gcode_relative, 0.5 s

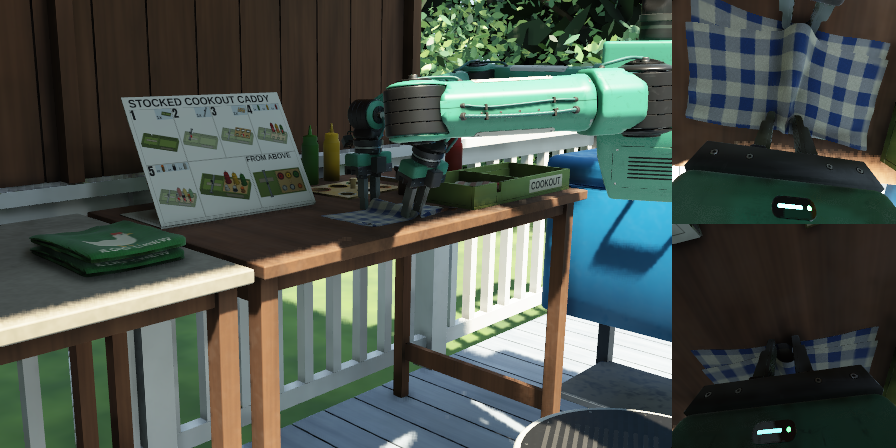R 651 5 813, -4 2 -100, -45 -89 0, 23. L 531 65 816, 27 -13 -95, -45 -89 -1, 27. Base. Camera 83 1650 1142, 36 -91 -21, -93 -37 0

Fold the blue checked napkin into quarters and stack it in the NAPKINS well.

T1 G91 G1 X0.4 Y1.3 Z0.0 A-0.1 B0.0 C0.0 S7.2
T2 G91 G1 X0.1 Y0.8 Z0.9 A-0.2 B0.1 C-0.1 S6.4
